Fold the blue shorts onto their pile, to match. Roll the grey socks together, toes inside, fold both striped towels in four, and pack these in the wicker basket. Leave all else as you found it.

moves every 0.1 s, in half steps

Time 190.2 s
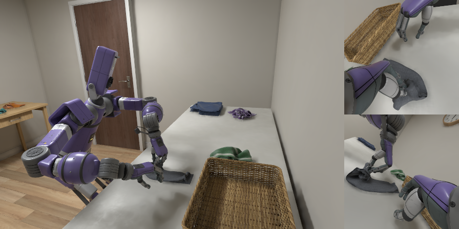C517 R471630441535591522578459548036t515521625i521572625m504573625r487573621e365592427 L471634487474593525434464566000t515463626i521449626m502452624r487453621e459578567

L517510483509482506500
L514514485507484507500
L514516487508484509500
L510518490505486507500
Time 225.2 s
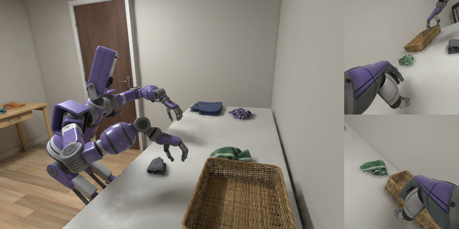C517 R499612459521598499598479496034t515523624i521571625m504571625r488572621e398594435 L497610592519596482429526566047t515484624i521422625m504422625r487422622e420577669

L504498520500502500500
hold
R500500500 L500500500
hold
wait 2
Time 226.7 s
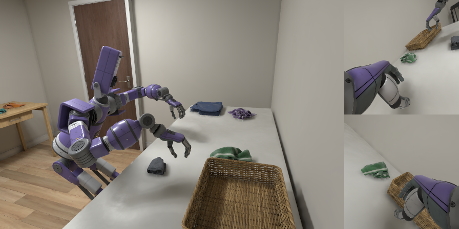C517 R503611467521598498598479494034t515523624i521571625m504571625r488572621e402594445 L503610601519597482430526567047t515484624i521422625m504422625r487422622e426577679

B507530495
B508532494
R500500500 B508534494
B509537493
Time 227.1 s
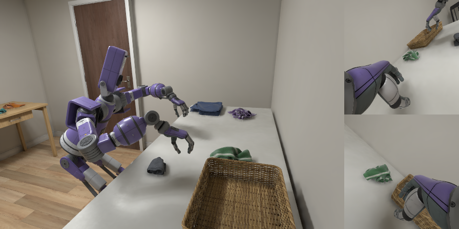C517 R508611477521598498597479491034t515523624i521571625m504571625r488572621e407594456 L510610611518597482432526568047t515484624i521422625m504422625r487422622e434577690

B509538493
B509540493
B510541493
B510541493
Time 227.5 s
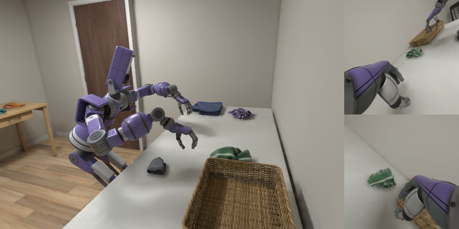C517 R513611489521598497597479489034t515523624i521571625m504571625r488572621e412594470 L518610623518597481433526569047t515484624i521422625m504422625r487422622e444577703

B510540492
B509540492
B509540493
B510541493
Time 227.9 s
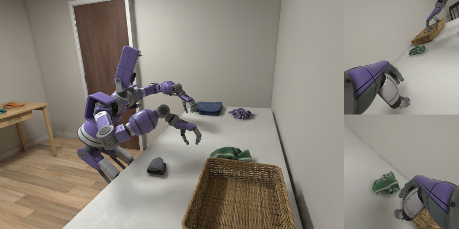C517 R519611500521598497597479487034t515523624i521571625m504571625r488572621e418594484 L527610634518597481434526571047t515484624i521422625m504422625r487422622e455577717

B510539493
B509537493
B508534494
B507532494
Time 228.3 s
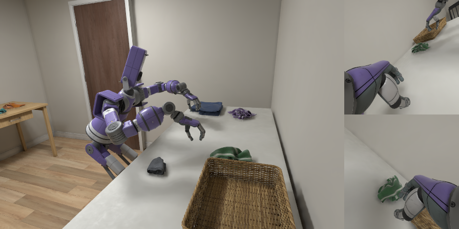C517 R526611512521598496597479485034t515523624i521571625m504571625r488572621e424594497 L536610645517597481436526572047t515484624i521422625m504422625r487422622e465577729

B507531495
B507529495
B506525496
B505521496
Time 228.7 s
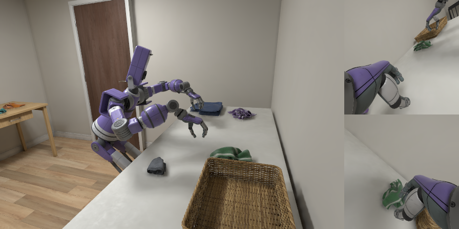C517 R531611521520598496596479484034t515523624i521571625m504571625r488572621e429594507 L543610654517597480437526573047t515484624i521422625m504422625r487422622e473577738

B504518497
B504515497
B503512498
B502508498
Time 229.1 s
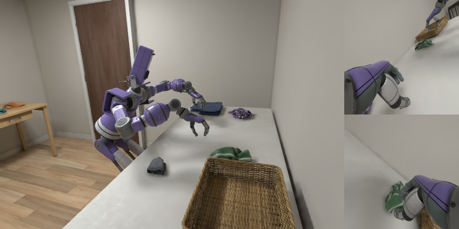C517 R534611525520598496596479483034t515523624i521571625m504571625r488572621e431594512 L547610658517597480437526574047t515484624i521422625m504422625r487422622e478577743

hold
hold
hold
hold
